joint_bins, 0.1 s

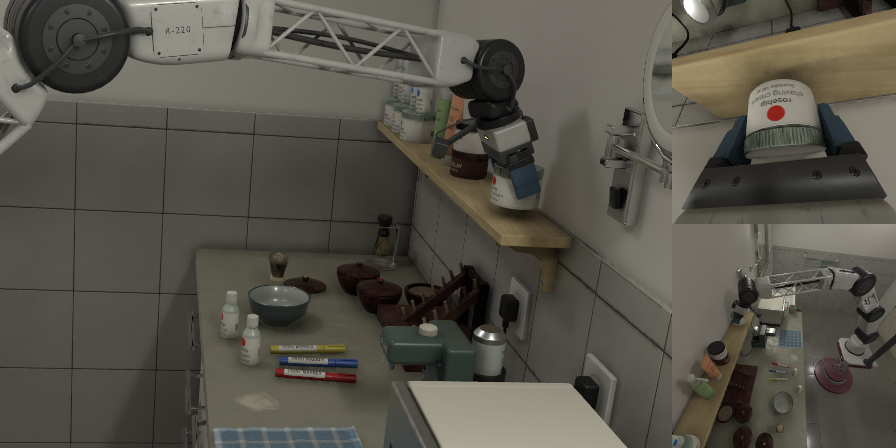R joints -18 30 9 58 -9 60 21, 1097 320 386, 42 0 -91, 0 100 0, 76. Camera 546 -1101 713, 18 95 -27, 98 -16 9

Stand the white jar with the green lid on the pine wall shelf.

128 128 128 128 128 128 128 185
